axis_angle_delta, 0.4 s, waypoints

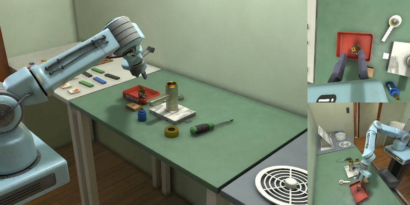R 744 223 123, 54 24 -81, 32 -94 -7, 30. Base. Camera -192 -950 680, 59 70 -42, 75 -66 -4

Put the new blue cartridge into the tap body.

position: -5.2 -5.6 6.6; rotation: 0.14 0.67 -0.73 26.1; gripper: 3.0
base: 0.0 0.0 0.0
